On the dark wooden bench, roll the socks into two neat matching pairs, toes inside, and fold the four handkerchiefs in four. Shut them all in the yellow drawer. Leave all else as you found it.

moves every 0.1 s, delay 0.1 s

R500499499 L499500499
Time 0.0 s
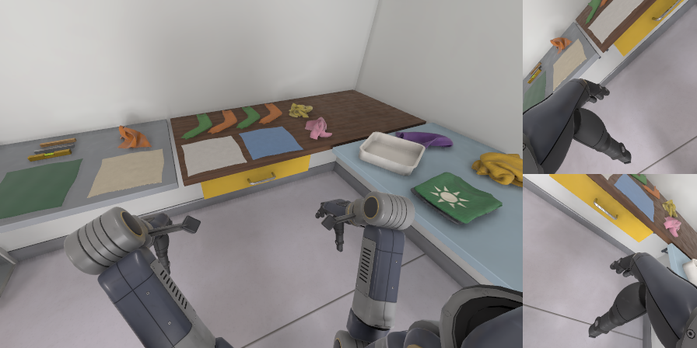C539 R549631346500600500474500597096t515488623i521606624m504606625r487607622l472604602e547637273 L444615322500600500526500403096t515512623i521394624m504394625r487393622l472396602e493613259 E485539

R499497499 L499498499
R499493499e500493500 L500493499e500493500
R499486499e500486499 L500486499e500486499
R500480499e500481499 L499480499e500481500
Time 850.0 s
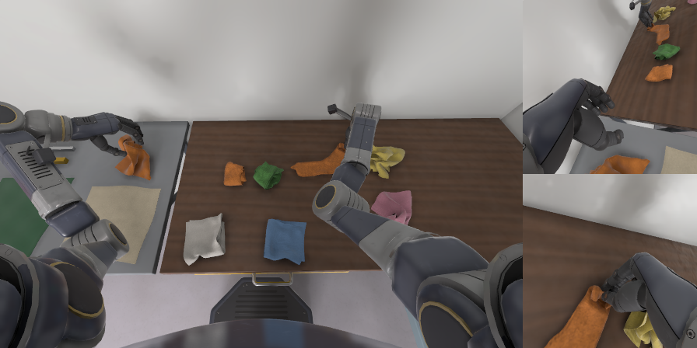C558 R585660385493599490557512581000t514542623i521556626m504556624r487558623l470558610e544608296 L408617348519597515424525440040t515481625i521426626m504425625r488425622l472423609e414615277 E500557

Rt501474501i500520499m500517501r501517499
Rt500486500i500511499m500511500l501508499
Rt500496500l502506499
Rl501504499
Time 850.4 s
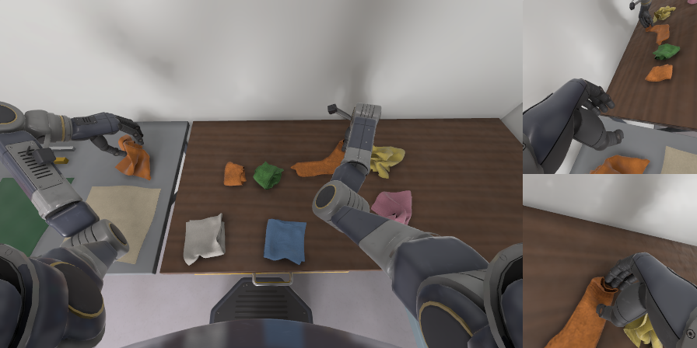C558 R585660385493599490557512581041t515519624i521575625m504574625r488575622l472575610e544608296 L408617348519597515424525440040t515481625i521426626m504425625r488425622l472423609e414615277 E500557

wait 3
R501499499
hold
R501498500
hold
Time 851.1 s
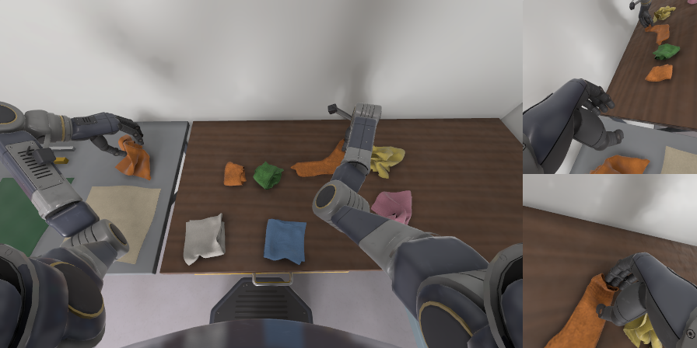C558 R585660386493599490557512581041t515519624i521575625m504575625r488575622l472577609e544608297 L408617348519597515424525440040t515481625i521426626m504425625r488425622l472423609e414615277 E500557

R501498499
R501498499
R501497500
hold
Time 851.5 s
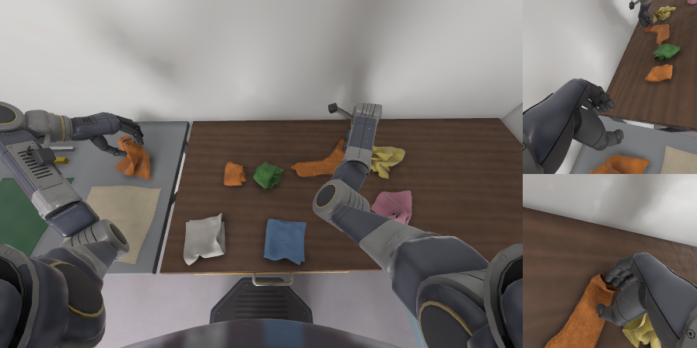C558 R585659386493599490557512581041t515519624i521575625m504575625r488575622l472577609e544608297 L408617348519597515424525440040t515481625i521426626m504425625r488425622l472423609e414615277 E500557

hold
R500499499
hold
R501498499
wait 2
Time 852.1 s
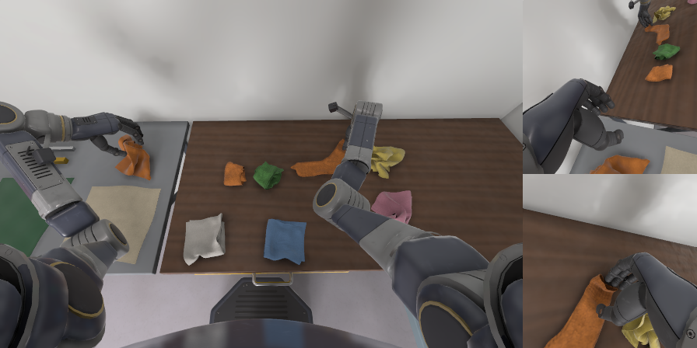C558 R586658386493599490557512581041t515519624i521575625m504575625r488575622l472577609e544608297 L408617348519597515424525440040t515481625i521426626m504425625r488425622l472423609e414615277 E500557

hold
R500497499501500500500
R500494499501499500500
R500492498501499500500
R500491499501499500500
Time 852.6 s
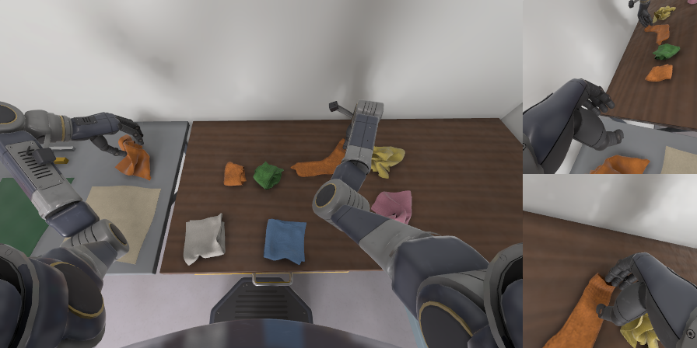C558 R585656386493599491557511582041t515519624i521575625m504575625r488575622l472577609e544608297 L408617348519597515424525440040t515481625i521426626m504425625r488425622l472423609e414615277 E500557

R500491499501499499500
R500490499501498499500
R499491498501498499500
R499490499502498499500
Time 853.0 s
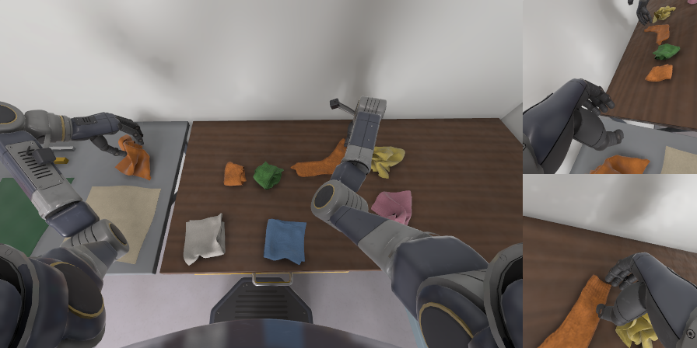C558 R585653386495600492555509583041t515519624i521575625m504575625r488575622l472577609e543608296 L408617348519597515424525440040t515481625i521426626m504425625r488425622l472423609e414615277 E500557

R499489499
R499488498502498500500e495498501
R499488499502497499500
R498489499502496499500
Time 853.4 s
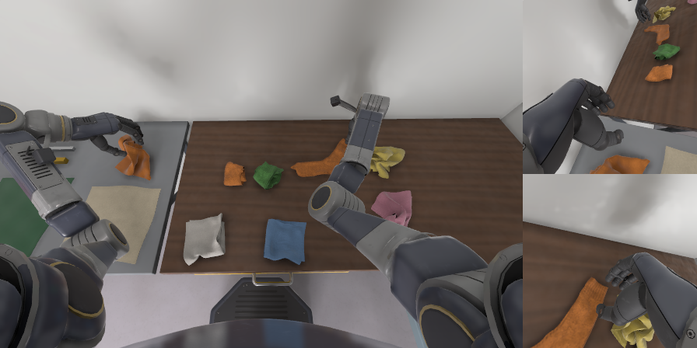C558 R584648386496600495552506585041t515519624i521575625m504575625r488575622l472577609e541608296 L408617348519597515424525440040t515481625i521426626m504425625r488425622l472423609e414615277 E500557

R497489498501492499500
R496489497501488500500
R494488496502486500500
R491488494502485501500
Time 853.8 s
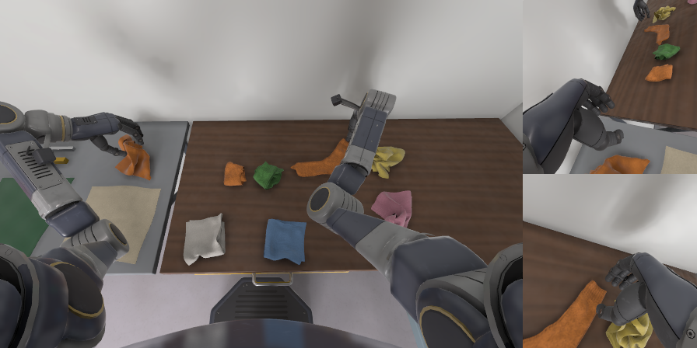C558 R582643385498600497538503593041t515519624i521575625m504575625r488575622l472577609e541609295 L408617348519597515424525440040t515481625i521426626m504425625r488425622l472423609e414615277 E500557

R486488493501484501500
R483487491501483500500
R480488489501483500500
R477488488501484501500
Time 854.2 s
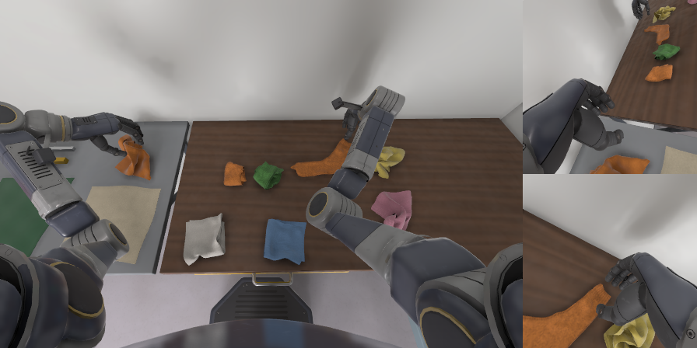C558 R575638382498600498513502599041t515519624i521575625m504575625r488575622l472577609e540611293 L408617348519597515424525440040t515481625i521426626m504425625r488425622l472423609e414615277 E500557

R474488487501484501500
R473489486501483500500
R471491485501484500500
R469491484501485501500
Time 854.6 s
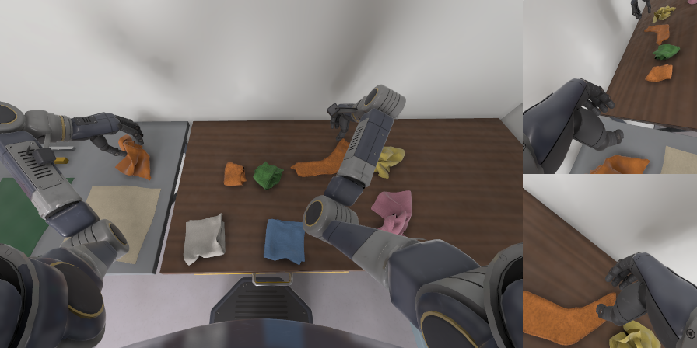C558 R563633377499600500488500599041t515519624i521575625m504575625r488575622l472577609e538614289 L408617348519597515424525440040t515481625i521426626m504425625r488425622l472423609e414615277 E500557

R468492483501485501500e491504491
R468492483501485501500
R469493484501486501500
R469494484501488500500
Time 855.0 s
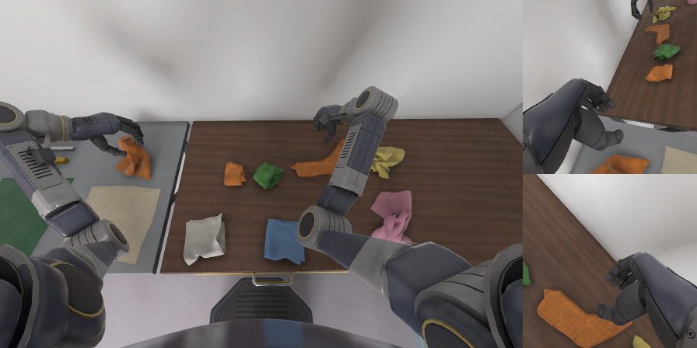C558 R548630370498600502466498594041t515519624i521575625m504575625r488575622l472577609e535616284 L408617348519597515424525440040t515481625i521426626m504425625r488425622l472423609e414615277 E500557

R470495484501489500500
R472496485501489501500
R474496486500490501500
R476497487500491500500
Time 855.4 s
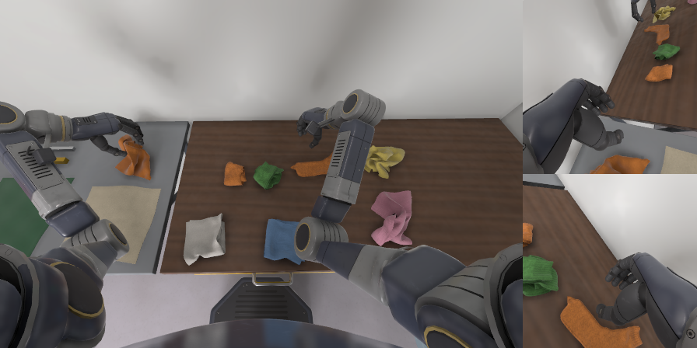C558 R535628364497600502452497587041t515519624i521575625m504575625r488575622l472577609e533619280 L408617348520597515424525440040t515481625i521426626m504425625r488425622l472423609e414615277 E500557

R477497488501491500500
R479497488501492501500
R480498489500493501500
R481499490500494500500e493501496
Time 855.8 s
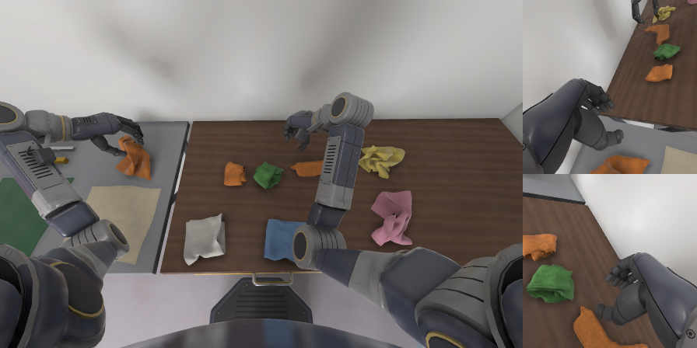C558 R525627359497600503441496581041t515519624i521575625m504575625r488575622l472577609e531620277 L408617348520597515424525440040t515481625i521426626m504425625r488425622l472423609e415615277 E500557

R482498490500494500500e493501495
R484498491501495500500
R491499494500497500500
hold
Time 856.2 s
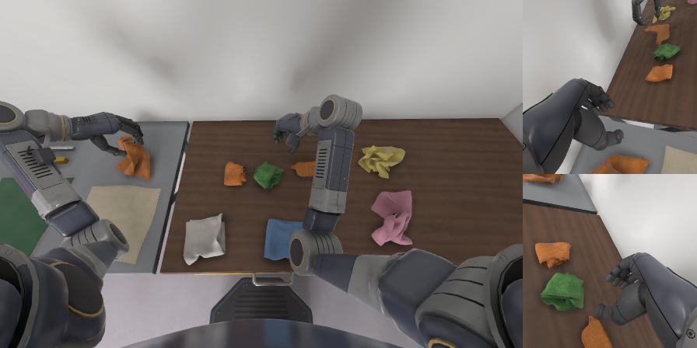C558 R518626356497600503435496576041t515519624i521575625m504575625r488575622l472577609e530620275 L408617348520597515424525440040t515481625i521426626m504425625r488425622l472423609e415615277 E500557

R502499499500500501500
hold
hold
R495502497500502500500t500505500i500497500m500496500r500496500l500495500
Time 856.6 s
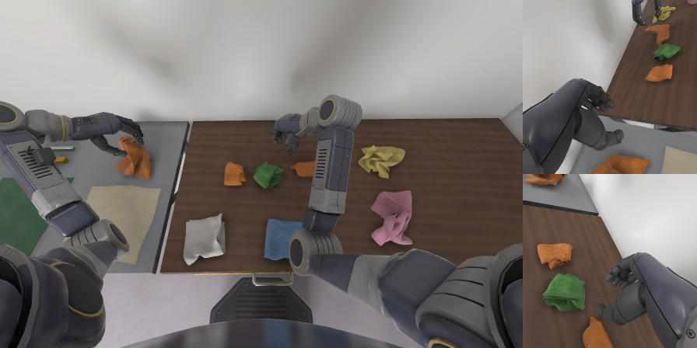C558 R518626356496600503435495576041t515519624i521575625m504575625r488575622l472577609e530620275 L408617348519597515424525440040t515481625i521426626m504425625r488425622l472423609e414615277 E500557

R489504494500504500500i500496500m500495500r500495500l500494500
R486504492500505500500t500505500i500496500m500495500r500495500l500494500
R486504492500505500500t500504500i500496500m500496500r500496500
R485505492500506499500t499500500i500501500m499500500
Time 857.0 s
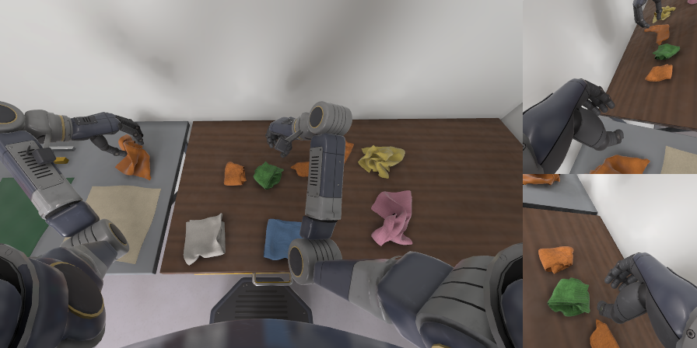C558 R512628353497600503441496580030t515525624i521570625m504569625r488569622l472570609e529622270 L408617348520597515424525440040t515481625i521426626m504425625r488425622l472423609e414615277 E500557

R485506491500506499500t500509498i500496499m500498499
R483506490499507500500t500501500i500498500m500499500
R482507490499508500500t501508498i500496499m500498499
R480507490500508500500t502517495i500492498m500495499
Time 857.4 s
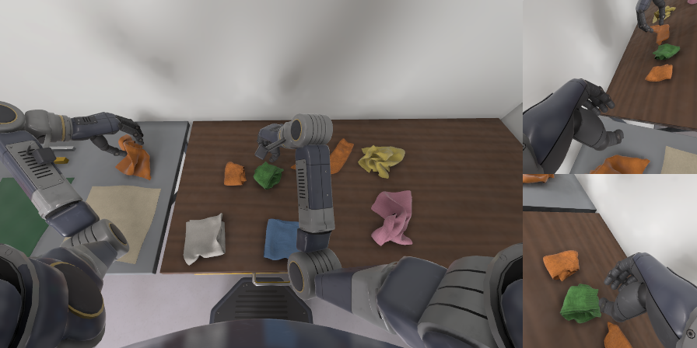C558 R505631350498600502450497587023t515529624i521567625m504567625r488567622l472570609e529624264 L408617348519597515424525440040t515481625i521426626m504425625r488425622l472423609e415615277 E500557

R479508490500509500500t500501500i500501500m500500501
R479509490500510500500t500503499i500498500m500499500
R479511489499510499500t499487503i500504502m500502501
R478512490499511499500
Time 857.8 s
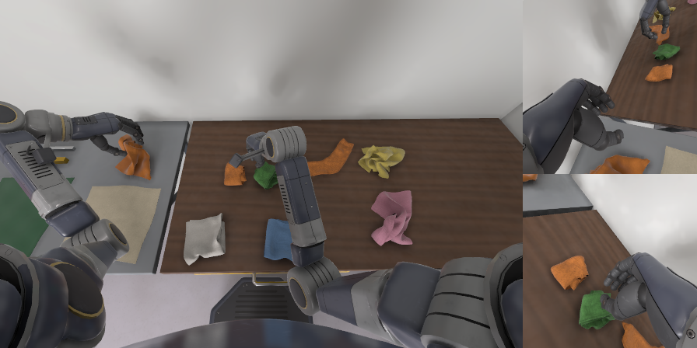C557 R495636346499600502463498593016t516535622i521565624m504566625r488567622l472570609e529626259 L408617348519597515424525440040t515481625i521426626m504425625r488425622l472423609e415615277 E500557

R478512491500512500500t499492502
R479512492499513500500m500501500
R480513494499513500500
R482513496500512500500e489496496
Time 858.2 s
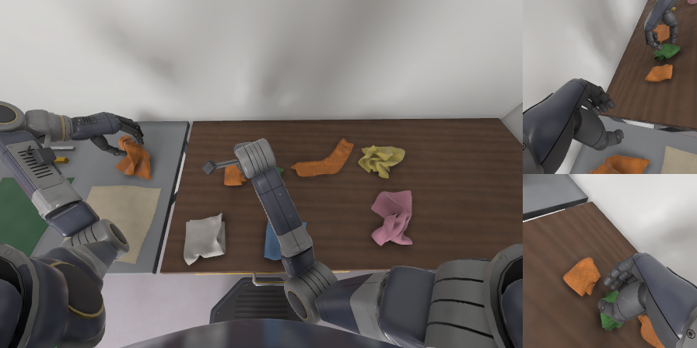C557 R485641343500600501482499598026t515526624i521567625m504567625r488567622l472570609e527625256 L408617348519597515424525440040t515481625i521426626m504425625r488425622l472423609e415615277 E500557

R483514497500511500500
R484515498500509500500
R486515499501507500500
R488515499501507500500
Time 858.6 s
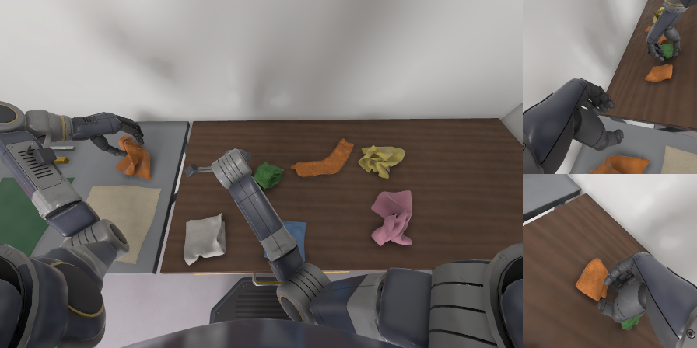C557 R478648342500600501496499600026t515526624i521567625m504567625r488567622l472570609e523624255 L408617348519597515424525440040t515481625i521426626m504425625r488425622l472423609e415615277 E500557

R490515499501507500500
R495513498501505500500
R498511499501503500500
R500510499501502500500
